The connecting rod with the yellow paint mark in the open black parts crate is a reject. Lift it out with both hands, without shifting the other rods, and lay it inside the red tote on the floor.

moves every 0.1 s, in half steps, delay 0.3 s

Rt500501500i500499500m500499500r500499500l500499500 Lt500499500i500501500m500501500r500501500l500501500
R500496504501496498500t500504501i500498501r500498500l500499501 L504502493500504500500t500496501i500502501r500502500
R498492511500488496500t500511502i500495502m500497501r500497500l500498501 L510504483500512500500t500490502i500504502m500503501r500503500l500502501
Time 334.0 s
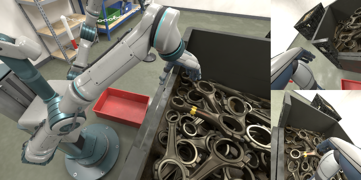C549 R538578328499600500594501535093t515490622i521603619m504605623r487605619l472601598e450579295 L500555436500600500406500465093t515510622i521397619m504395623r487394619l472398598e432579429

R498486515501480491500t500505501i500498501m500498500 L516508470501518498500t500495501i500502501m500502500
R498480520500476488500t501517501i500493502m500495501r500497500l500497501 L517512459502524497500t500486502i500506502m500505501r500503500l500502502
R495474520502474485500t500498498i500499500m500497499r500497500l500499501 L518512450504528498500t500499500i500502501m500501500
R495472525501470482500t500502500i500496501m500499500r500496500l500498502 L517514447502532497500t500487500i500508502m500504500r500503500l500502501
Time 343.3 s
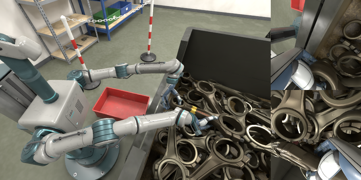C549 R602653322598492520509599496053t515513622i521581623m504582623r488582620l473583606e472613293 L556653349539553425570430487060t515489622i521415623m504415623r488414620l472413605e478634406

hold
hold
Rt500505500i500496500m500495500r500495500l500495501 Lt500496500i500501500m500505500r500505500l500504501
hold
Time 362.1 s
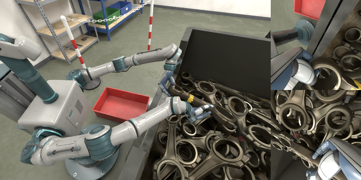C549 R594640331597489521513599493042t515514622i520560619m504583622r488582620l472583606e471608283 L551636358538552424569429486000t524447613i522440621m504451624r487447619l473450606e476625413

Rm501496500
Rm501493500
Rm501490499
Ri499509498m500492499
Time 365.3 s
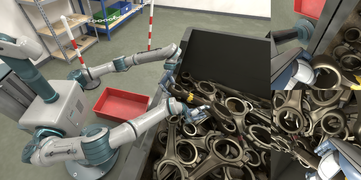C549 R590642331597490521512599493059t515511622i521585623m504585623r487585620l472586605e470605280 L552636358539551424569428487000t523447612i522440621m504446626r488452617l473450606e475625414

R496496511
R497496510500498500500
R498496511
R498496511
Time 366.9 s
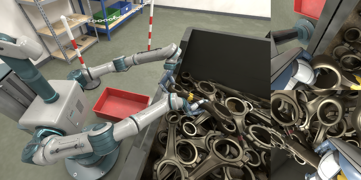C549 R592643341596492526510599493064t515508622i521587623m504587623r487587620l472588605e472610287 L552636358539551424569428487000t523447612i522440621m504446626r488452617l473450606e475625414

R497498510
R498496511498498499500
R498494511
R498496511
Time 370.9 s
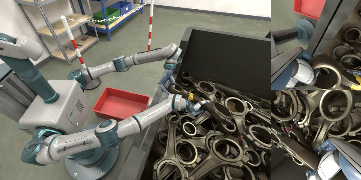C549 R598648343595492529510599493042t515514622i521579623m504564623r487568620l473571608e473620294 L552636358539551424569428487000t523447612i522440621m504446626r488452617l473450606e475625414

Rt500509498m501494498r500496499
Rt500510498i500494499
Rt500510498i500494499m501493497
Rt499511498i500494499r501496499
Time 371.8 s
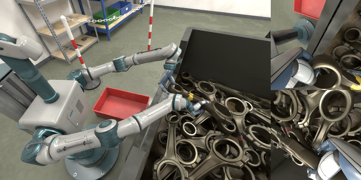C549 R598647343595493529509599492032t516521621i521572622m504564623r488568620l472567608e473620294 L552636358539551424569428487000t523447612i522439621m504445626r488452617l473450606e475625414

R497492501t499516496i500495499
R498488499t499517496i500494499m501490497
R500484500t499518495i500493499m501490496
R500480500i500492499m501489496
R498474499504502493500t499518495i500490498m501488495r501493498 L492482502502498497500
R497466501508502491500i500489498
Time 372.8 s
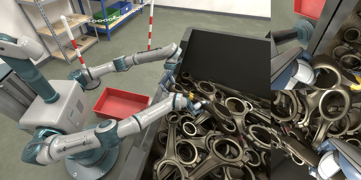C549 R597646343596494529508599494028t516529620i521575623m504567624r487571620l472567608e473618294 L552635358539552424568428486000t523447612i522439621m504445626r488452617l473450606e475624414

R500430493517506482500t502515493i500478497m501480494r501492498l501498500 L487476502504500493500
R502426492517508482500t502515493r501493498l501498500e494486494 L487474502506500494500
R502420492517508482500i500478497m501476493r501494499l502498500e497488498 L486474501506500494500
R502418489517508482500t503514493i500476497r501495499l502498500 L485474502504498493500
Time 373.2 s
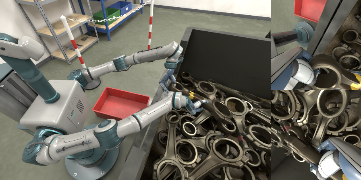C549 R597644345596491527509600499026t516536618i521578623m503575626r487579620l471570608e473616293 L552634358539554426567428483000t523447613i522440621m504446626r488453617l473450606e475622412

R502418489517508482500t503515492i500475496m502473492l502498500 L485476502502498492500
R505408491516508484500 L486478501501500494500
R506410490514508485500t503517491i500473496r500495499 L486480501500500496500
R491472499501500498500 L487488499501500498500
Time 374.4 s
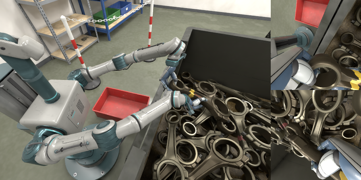C549 R596640347596487526511599509026t516542617i520584623m503581626r487584619l471573608e472613291 L552629358537560429565429474000t522447612i520440621m503445626r488453617l473450606e476616408

R502430489 L485476502
R501424491508506486500 L485470502497498493500
R500418493 L484464504498498492500
R499414495511506486500 L483462506500498493500
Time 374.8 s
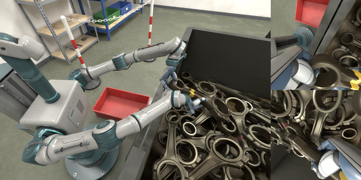C549 R596639347596487526511599508025t516542617i520584623m502581626r487585619l471573608e472613291 L553628358537560429565429474000t522447612i520440621m503445626r488453617l473450606e476615407

R495410497512506484500 L477458507500498493500
R493406500512506484500 L473456510501498491500
R488402505512504484500 L469452514500498488500
R482398510513504482500 L462450517500498488500
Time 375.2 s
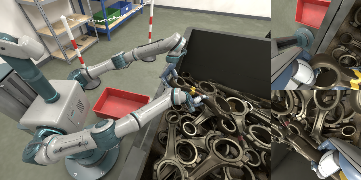C549 R595635347596486525512599510025t516542617i520584623m502581626r487585619l471573608e472611291 L552624359538560429564428473000t522447612i520440621m503445626r488453617l473450606e475612406

R478400513514504480500e486468501 L457454521501496487500
R477404515514504480500e484468500 L454460522501496487500
R477412515514504480500e483468506 L454466522500496488500
R478418513513504482500e483470506 L458470519500498488500e475496543
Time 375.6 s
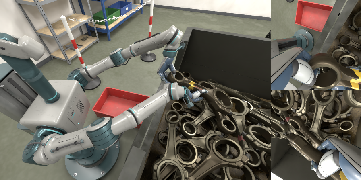C549 R592626350595482525515598513025t516542617i520584623m502581626r487585619l471573608e470606290 L549617361540560431561426471000t522447612i520440621m503445626r488453617l473450606e473609409

R480424509510504483500e484476507 L459474518499496490500e476500541
R484426507510504483500 L461478514498496492500
R488430505509504485500 L467480513496496491500
R492432502509504485500 L471482510
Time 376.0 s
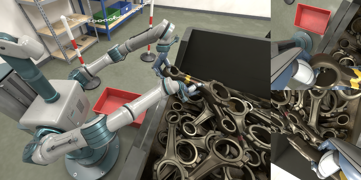C549 R586619356593475526520596518025t516542617i520584623m503581626r487585619l471573608e467600290 L542611366544560434556424468000t522447612i520440621m503445626r488453617l473450606e469607417

R497436498508504486500 L475486506
R501438494
hold
L486488501
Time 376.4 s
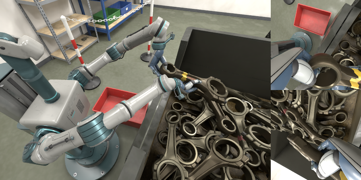C549 R583617359593473527522596519025t516542617i520584623m503581626r487584619l471573608e466597290 L538610369546559434555423469000t522447612i520440621m503445626r488453617l473450606e466607422

hold
R501436491508506486500 L480486502
R496434495509504485500 L476486505497496493500
R492432502 L470484508496496491500
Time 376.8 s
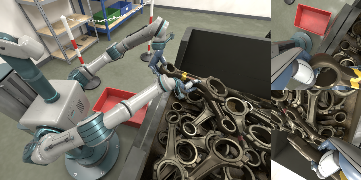C549 R583617360593473527522596519025t516542617i520584623m503581626r487584619l471573608e466597290 L538610369546560434555423469000t522447612i520440621m503445626r488453617l473450606e466607423

R487432506509504485500 L465484512
R482430510508502482500 L460484516496496491500
R481428512510502483500 L459482518496496491500
R476426516510502483500 L453482521497496489500
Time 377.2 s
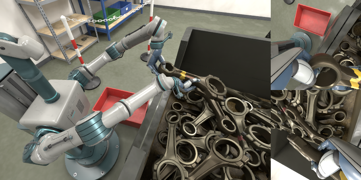C549 R581616361592472528523595519025t516542617i520584623m503581626r487584619l471573608e465595290 L536609370548559435554422469000t522447612i520440621m503445626r488453617l473450606e465607425

R472426520509502480500e485486505 L447484522497494489500
R466428526509500480500 L443486526497494489500
R463428531511500481500 L439488529495494488500
R458430536512500479500 L434490533495492488500
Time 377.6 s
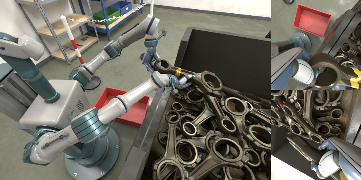C549 R576613366590469530525594521025t516542617i520584623m503581626r487584619l471573608e462592291 L531608374551558436552420469000t522447612i520440621m503444626r488453617l473450606e461608431

R454432538512498479500 L430492535498492487500
R451436539511498481500e495496501 L426496535498494487500
R448440541511498481500e499500502 L423500536497494489500
R448444541511498481500e496498507 L425502537497492489500
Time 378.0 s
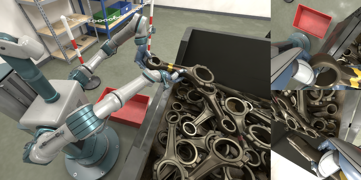C549 R568611374588465533528593524025t516542617i520584623m503581626r487585619l471573608e459588293 L522608380556555439550418471000t522447612i520440621m503444626r488453617l473450606e453611440

R448446541511498481500e495496513 L425504537496492491500
R449450539513498482500e496500514 L426506535498494492500
R447454538513498482500e496502514 L426508535498494492500
R447458538512500484500e497502517 L424512534497494493500
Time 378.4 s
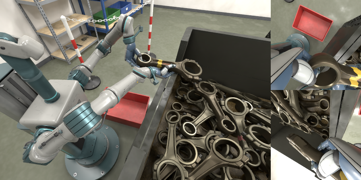C549 R554611387584461538531591527025t516542617i520584623m503580626r487584619l471573608e458587294 L508610389563553442546416473000t522447612i520440621m503444626r488453617l473450606e441615449

R449460539513500487500e498502520 L427512533497494493500t498485491m503523488
R450464538513498487500e497504521 L428514532
R449468535e496504523 L428518532496496495500
R450472533512500488500e495504525 L429518530495496497500
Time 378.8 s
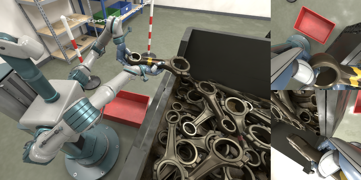C549 R541614397581459541531591529025t516542617i520584623m503580626r487585619l471573608e457586297 L495613398566552445545415474000t522447612i520440621m503444626r488453617l473450606e428621456

R450474533511500490500 L429518530494496499500
R451480531511500493500 L433522527494496499500
R455484529511502493500e515526518 L434522526495498501500
R456488527510502494500e524536514 L436524525493498503500
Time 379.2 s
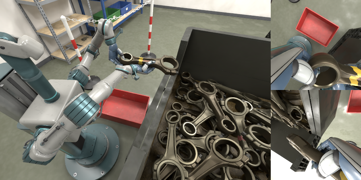C549 R529619405580459544529591530025t515542617i520584623m503580626r487585619l471573608e456587302 L484618404567551447546415475000t521448613i520440621m503444627r488453617l473450606e414629459

R458492524511502497500e524540514 L437526523493498503500
R457496521511502497500e519538518 L438526522492500505500e422530482
R458500519510504499500e521544519 L441526521494500506500
R462504517509504501500e520544521 L445526518493500508500
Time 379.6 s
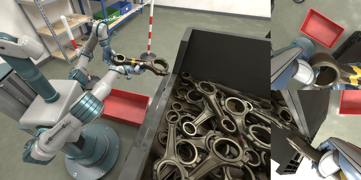C549 R516628414581464547524592530025t515542617i520584623m503580626r488585619l471574608e457591306 L470625412566553447550416478000t521448613i520440621m503444627r488453617l473450606e400636459

R463508515508504502500e520550521 L449528516490500508500
R465512512507504504500e523560516 L451528515489500510500
R466516510509506505500r500494500e522568513 L453530512488502512500e437504469
R468520507508506507500e520570514 L459530511488502512500e441496470
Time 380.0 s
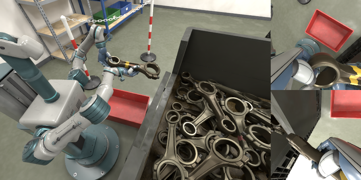C549 R504639419583472548516595528025t515542617i520584623m503580626r488585619l471574608e461600310 L459632417562557445556420480000t521448613i520440621m503443627r488453617l473450606e385640455

R470522503507506509500e513562513 L463530508489500514500e449492472
R472522500504506509500e510562511 L466528506489500514500i501514496m503525487e457490475
R475524499504506509500e509564508 L470528503487502513500e466486480
R479520497506506510500e505560508 L476524502487500513500
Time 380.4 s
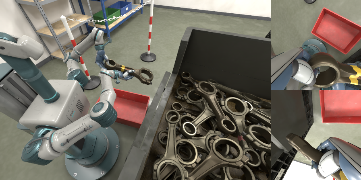C549 R495652421586483549505597525025t516542617i521584623m503581626r488586619l471574608e466614313 L451640420554561442565426484000t521448613i520440621m503443627r488453617l473450606e373640449

R482516494507506509500e504556500 L481522500490500513500
R485512494506506506500e500552500 L485520498491500511500
R488508493506506506500 L488518497490498508500
R491502495506504506500 L489512498491498507500e491490495
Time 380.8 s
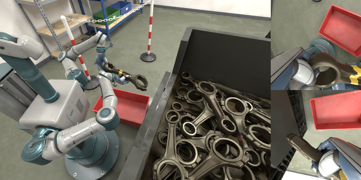C549 R489664422588496548493598521025t516543616i520584623m503581626r488586619l471574608e468628315 L447647421545564438574434486000t521448613i521440621m503443627r488453617l473450606e367636446

R493498496507504504500r500494500 L490510497493498508500e493486496
R494494494508506502500e500518496 L491508495492498505500e494490494
R496490495509506501500e499524497 L492506498493498503500e498498496
R500484496508504498500e500520496 L492502498i499513496
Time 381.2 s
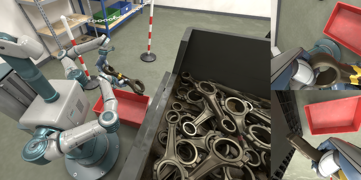C549 R485673420588507547483597518025t516543616i520583623m504581626r488587619l471575608e468635315 L445652421538566435580442488000t521448613i521440621m503444627r488453617l473450606e367633446

R502480497508504498500e501510494 L492498498496496500500
R504476498e501500498 L492496498
Re502496497
hold
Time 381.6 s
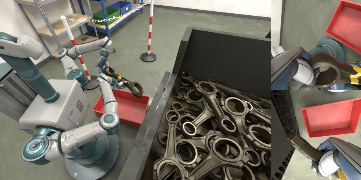C549 R483678420588513546477596517024t516543616i520583623m505581626r488588619l471575608e468640314 L445655421533567433584447488000t522448613i521440622m504444627r488453617l473450606e368630447

hold
R505468499
R503470499509502493500 L490492497
R498474499510502494500 L486492496496494495500
R493476500509500496500 L482494494497492498500
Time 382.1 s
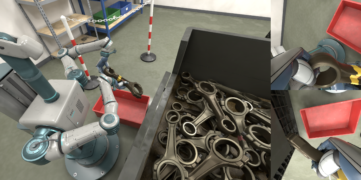C549 R483679419588514546476596517024t516543616i520582623m505581626r488588619l471575608e468641314 L445656421532567433585448488000t522448613i521440622m504444627r488453617l473450606e368630447

R491478499509498496500 L481496493498492499500
R493478500511498497500 L482494494497492498500
R496476500 L484494495497492498500
hold
